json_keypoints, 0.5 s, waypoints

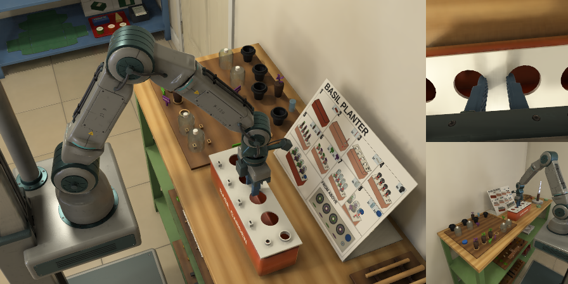R 494 -146 107, 1 -1 -100, 0 -100 1, 26. Base. Camera 106 -893 1174, 24 64 -73, 93 -36 -1
{"arm": {"points": [493.0, -145.3, 227.0, 493.9, -123.3, 106.8, 493.9, -168.9, 107.1]}, "base": [0.0, 0.0, 0.000]}

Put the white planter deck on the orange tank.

{"arm": {"points": [492.9, -144.6, 214.8, 493.8, -126.8, 94.6, 493.7, -164.4, 94.9]}}
